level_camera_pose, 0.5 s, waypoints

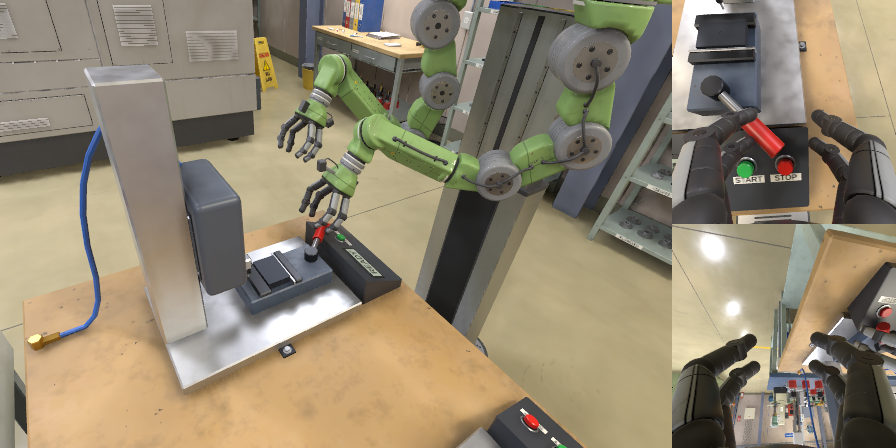R -84 457 1004, -41 82 -40, 70 0 -71, 60, tips 18 -38 146, 18 38 147, -18 38 147, -18 -38 147. L -9 536 785, -50 81 -31, -50 2 86, 60, tips 18 38 147, 18 -38 146, -18 -43 146, -18 39 147. Camera 638, 5 57 82, 100 -8 0
R479614501459582460570500429060t500500500i500500500m500500500r500500500 L498634446450581469450502586060t500500500i500500500m500500500r500500500

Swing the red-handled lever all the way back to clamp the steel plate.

L497634447449581471451500587066t500504500i500496500m500520498r500503500
